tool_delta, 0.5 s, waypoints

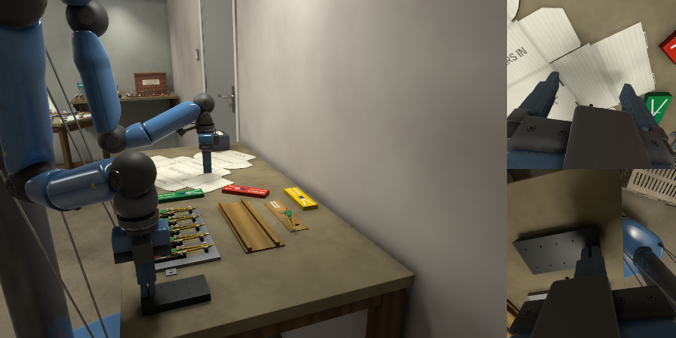R -203 408 549, 0 100 0, -95 0 -32, 3. L -174 383 1216, 0 100 0, 13 0 -99, 94. Base. Camera 441, 0 31 95, 100 2 0

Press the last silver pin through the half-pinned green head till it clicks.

R482498480500500500497 B500500500
